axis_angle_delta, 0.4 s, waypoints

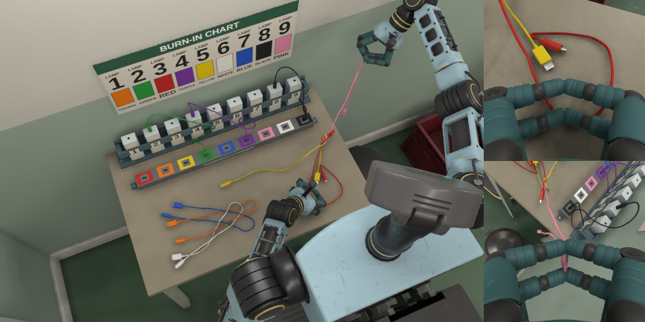R 581 -324 1060, -6 55 -83, 70 62 36, 0, tips 19 -4 109, 19 6 110, -19 6 110, -19 -5 109. L 332 -72 811, 27 -68 -68, -93 -37 0, 0, tips 19 5 109, 19 -6 109, -19 -6 107, -19 5 108. Base. Camera -32 303 2125, 39 -14 -91, -37 -93 -1

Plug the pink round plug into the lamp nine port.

right position: 0.0 -0.3 1.1; rotation: 0.93 -0.24 -0.28 0.8; thumb: 0.0 0.7 -0.5; index: 0.0 -1.1 -0.9; middle: 0.0 -1.1 -0.9; ring: 0.0 0.9 -0.7
left position: -0.2 0.0 -0.3; rotation: -0.22 0.97 0.07 0.3; thumb: 0.0 -0.5 -0.3; index: 0.0 0.8 -0.5; middle: 0.0 0.7 -0.4; ring: 0.0 -0.7 -0.4
base: 0.0 0.0 0.0
